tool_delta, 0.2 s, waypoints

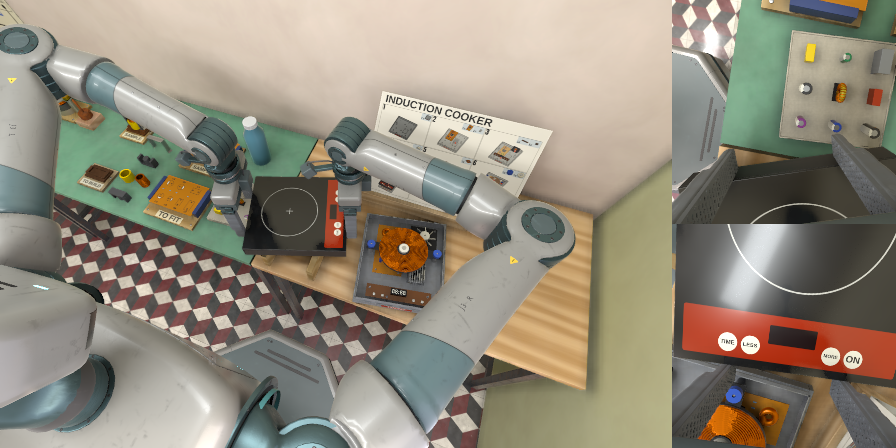R 15 733 432, 3 100 -1, 4 1 100, 100. L -255 733 442, -3 100 0, 4 0 100, 100. Base. Camera 828, -3 87 48, 100 3 0

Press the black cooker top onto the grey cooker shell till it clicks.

R513488499500504521499 L481532497499496521499 B500500500
